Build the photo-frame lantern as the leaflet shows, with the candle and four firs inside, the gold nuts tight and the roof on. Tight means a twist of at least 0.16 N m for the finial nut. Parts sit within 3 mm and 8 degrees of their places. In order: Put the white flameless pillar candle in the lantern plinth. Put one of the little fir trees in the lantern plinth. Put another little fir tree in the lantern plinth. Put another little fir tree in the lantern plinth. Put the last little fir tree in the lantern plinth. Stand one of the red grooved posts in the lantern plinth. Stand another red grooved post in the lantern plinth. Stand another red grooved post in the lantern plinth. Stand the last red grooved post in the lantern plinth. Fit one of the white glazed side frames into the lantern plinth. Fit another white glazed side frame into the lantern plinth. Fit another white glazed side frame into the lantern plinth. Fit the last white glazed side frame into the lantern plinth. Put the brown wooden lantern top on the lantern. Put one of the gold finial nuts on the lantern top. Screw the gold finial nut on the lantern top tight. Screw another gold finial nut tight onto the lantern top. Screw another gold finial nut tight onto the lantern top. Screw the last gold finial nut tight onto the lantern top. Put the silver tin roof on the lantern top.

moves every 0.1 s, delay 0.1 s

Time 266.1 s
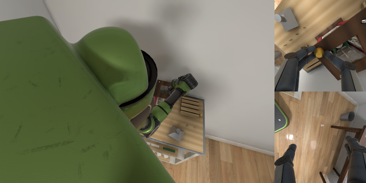C554 R602721188542591502590458503126t500425646i512574647m488574647e509654185 L568696380503600497440504580020t500518646i512480647m488482647e513652308 E568555

L499500498500457501500t500495497i500504498m500504498
L498499498500491501500t500492496i500507498m500506498
L498498500500527501500i500506498
L498497500500554501500i500506498
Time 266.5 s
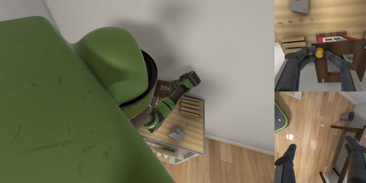C554 R602721188542591502590458503126t500425646i512574647m488574647e509654184 L568697380503600499413504549017t500517645i512481647m488484646e519649313 E568555

L500497501500569501500i500507498
L500497501500575500500
L501497502501577500500
L501498501501578499500
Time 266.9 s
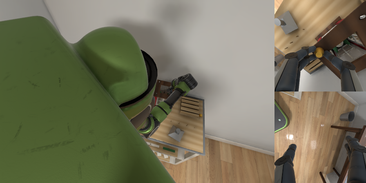C554 R602721188542591502590458503126t500425646i512574647m488574647e508654185 L568697380501600495465505594017t500516645i512481647m488484646e513652308 E568555

L500499498502578499500
L499499498502565499500
L499499498502543498500
hold
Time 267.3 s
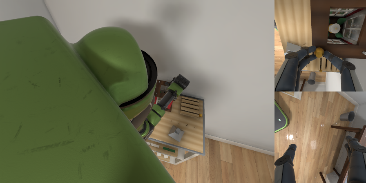C554 R602721188542591502590458503126t500425646i512574647m488574647e509654185 L569697380498600496541504591016t500516645i512481647m488484646e506654303 E568555

hold
L498499500
hold
hold
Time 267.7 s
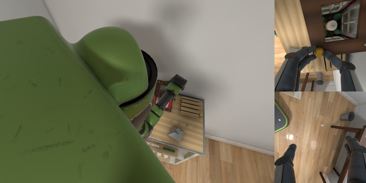C554 R602721188542591502590458503126t500425646i512574647m488574647e509654185 L569697380499600497552503586016t500516645i512481647m488484646e504655302 E568555

Lt500495499i500505499
Lt500498500i500502500m500501500
Lt500501500i500499500m500499500
Lt500502500i500498500m500498500
Lt500503500i500496500m500496500
Lt500504500i500495500m500496500
Lt500508500i500495500m500492500
Lm500492500
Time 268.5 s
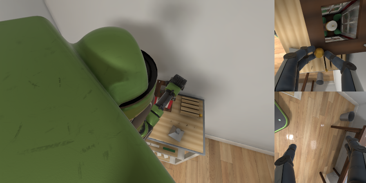C554 R602721188542591502590458503126t500425646i512574647m488574647e509654185 L569697380499600497552503586024t500520645i512477647m488480646e504655302 E568555

Lm500495500
hold
L500499499500497500500
L499499500500482500500
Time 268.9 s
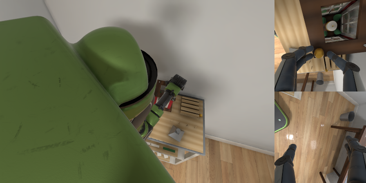C554 R602721188542591502590458503126t500425646i512574647m488574647e509654185 L569697380499600497552503586035t500526645i512474647m488474646e504655302 E568555

L499498501500464500500
L498498501500449500500
L498498500500441501500
L498499499501439501500
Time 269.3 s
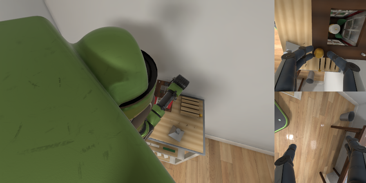C554 R602721188542591502590458503126t500425646i512574647m488574647e509654185 L569696380500600496525504597035t500527645i512474647m488474646e506654303 E568555

L498499499501438501500
L498499499501438500500
L498499499501438500500
L498499499500438500500
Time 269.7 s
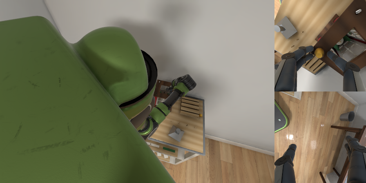C554 R602721188542591502590458503126t500425646i512574647m488574647e509654185 L568697380502600497460504592036t500527645i512474647m488474646e512652307 E568555

L499500498500441501500t500496500i500505499m500504500
L499499499500457501500i500506499m500505500
L499499499500475501500t500496500
L499499499t500496500i500505500m500505500
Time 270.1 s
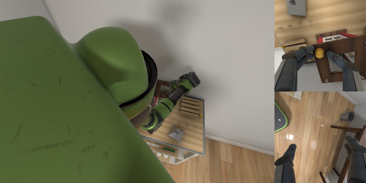C554 R602721188542591502590458503126t500425646i512574647m488574647e509654185 L568697380503600499414504550030t500524645i512477646m488476646e518649313 E568555

Lt500496500i500504500m500505500
Lt500496500i500504500m500505500
Lt500496500i500505500m500505500
Lt500498500i500499500m500505500
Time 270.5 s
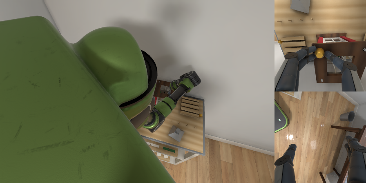C554 R602721188542591502590458503126t500425646i512574647m488574647e509654185 L568697380503600499410503542021t500520645i512481646m488482646e519649314 E568555

L499499499500503500500t500499500i500501500m500501500
L499499500500519500500t500494498i500505498m500504498
L498498501500537500500t500489496i500510497m500507497
L498498501500552500500i500509497
